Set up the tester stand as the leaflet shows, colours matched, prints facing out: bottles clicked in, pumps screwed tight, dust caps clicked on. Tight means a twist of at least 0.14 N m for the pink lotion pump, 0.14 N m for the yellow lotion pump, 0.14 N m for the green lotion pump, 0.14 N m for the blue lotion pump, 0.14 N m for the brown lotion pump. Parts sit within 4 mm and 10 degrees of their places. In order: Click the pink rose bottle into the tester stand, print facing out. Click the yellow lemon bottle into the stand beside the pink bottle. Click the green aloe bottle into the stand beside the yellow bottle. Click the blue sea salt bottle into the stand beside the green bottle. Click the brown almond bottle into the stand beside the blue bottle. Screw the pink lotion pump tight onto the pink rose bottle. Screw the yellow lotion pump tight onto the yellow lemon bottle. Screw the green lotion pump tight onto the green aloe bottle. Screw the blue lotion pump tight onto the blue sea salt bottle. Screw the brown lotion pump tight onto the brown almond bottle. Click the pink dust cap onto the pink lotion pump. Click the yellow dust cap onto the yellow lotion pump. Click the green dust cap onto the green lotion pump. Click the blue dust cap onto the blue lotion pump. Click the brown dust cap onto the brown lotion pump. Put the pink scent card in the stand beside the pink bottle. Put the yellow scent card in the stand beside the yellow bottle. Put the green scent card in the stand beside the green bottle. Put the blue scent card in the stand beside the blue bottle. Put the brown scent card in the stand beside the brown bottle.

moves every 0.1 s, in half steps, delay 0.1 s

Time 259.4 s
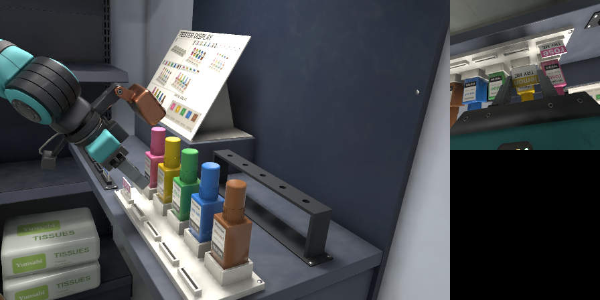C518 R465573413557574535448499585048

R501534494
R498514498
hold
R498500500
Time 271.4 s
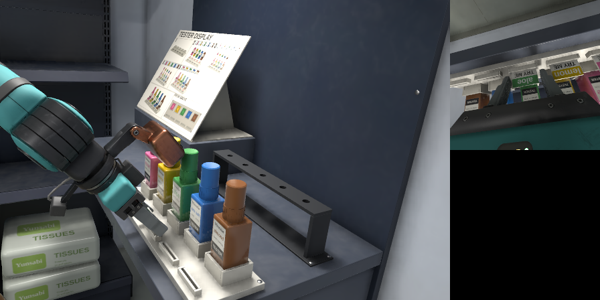C518 R476583396557574534448500586059

R498474500
R496448502
R491410509
R484390521
R466394549
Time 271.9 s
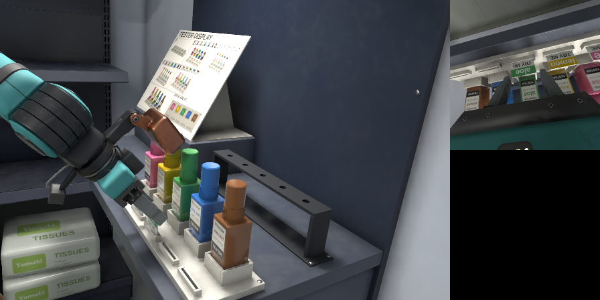C518 R475576396557574534448500586059

R448414577
R432448600
R425476611
R421496615
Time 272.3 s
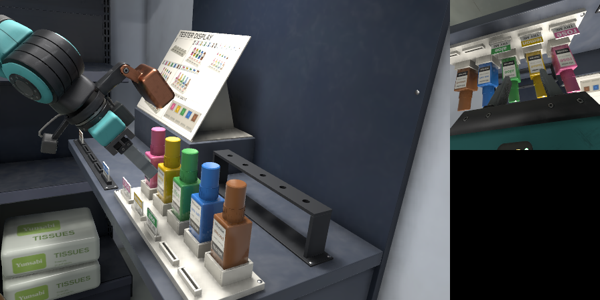C518 R468560408557575534449500586059

R422506617
R420510617
R419512615
R421518613
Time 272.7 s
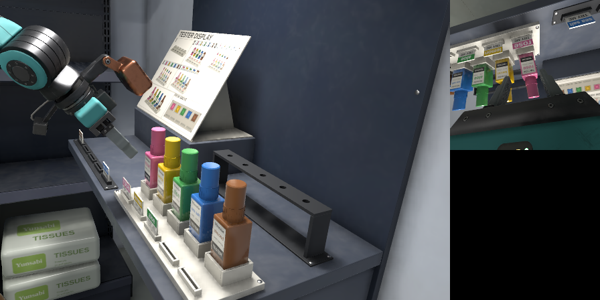C518 R454560429557575534449501586059

R423530609
R436546594502498500500
R448560575
R468560547
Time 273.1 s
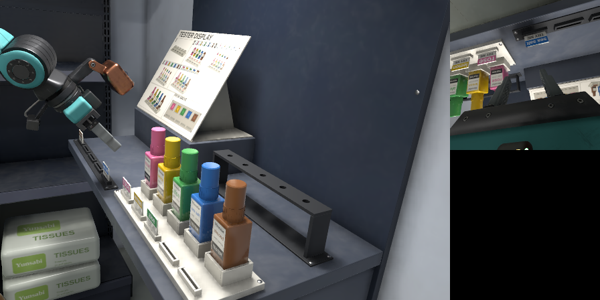C518 R441565448558574534449501586059

R484550523
R493530509
R496514502
hold
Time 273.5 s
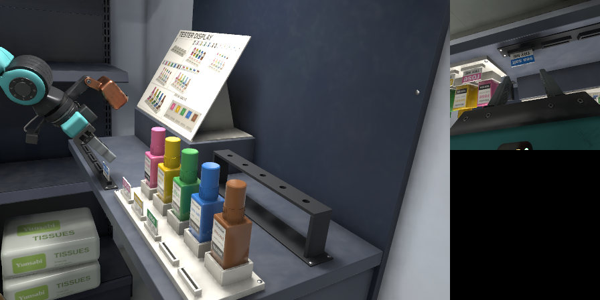C518 R437575454557574534448500586059

hold
R498520500
R498542500
R500554500
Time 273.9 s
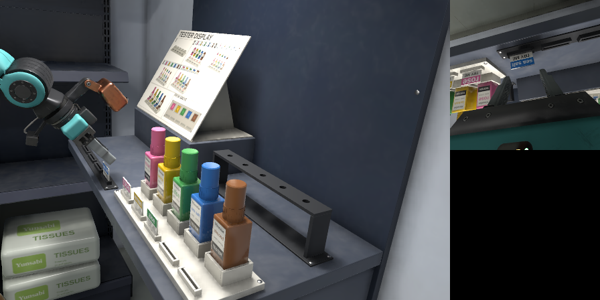C518 R437576454557574535448500585059

R500548500
R498530498
hold
hold
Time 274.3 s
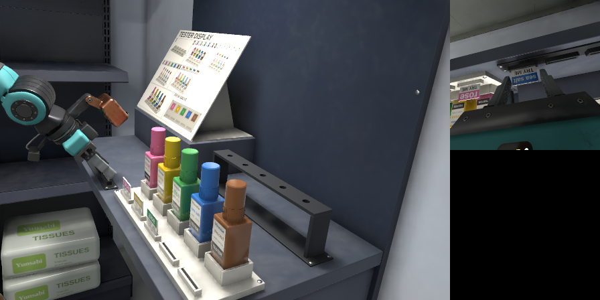C518 R437585454557574535448500585059

hold
R498498500500500500460
R498498500500500500460
R498498500500500500460
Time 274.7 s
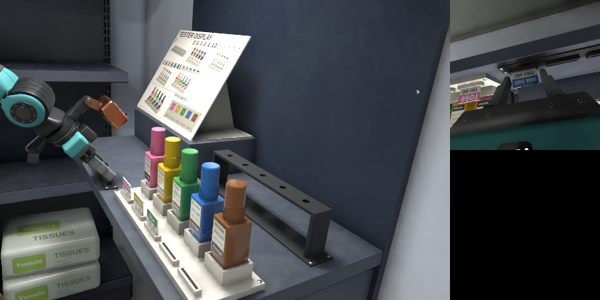C518 R437585454557574535448500585050

R500498500500500500490
R500498500500500500490
R498498500500500500490
hold
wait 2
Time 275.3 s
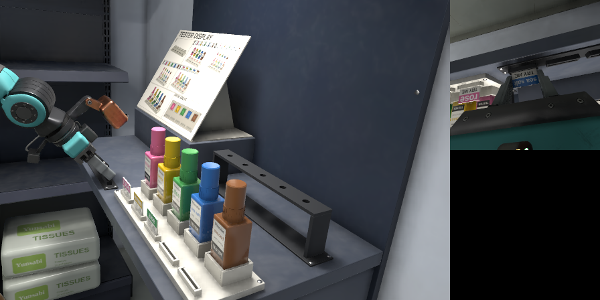C518 R437585454557574535448500585048

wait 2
R500474498
R503450490
R515432459
R530430423
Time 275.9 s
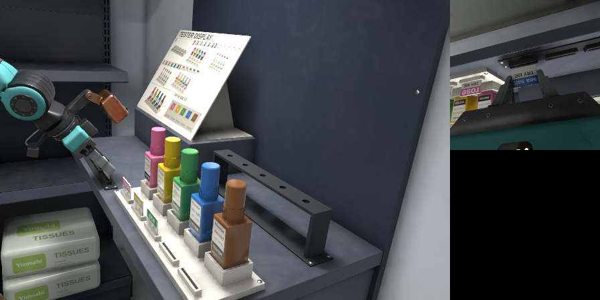C518 R438579452557574535448500585048

R541442394
R546458382
R550472375
R553476373
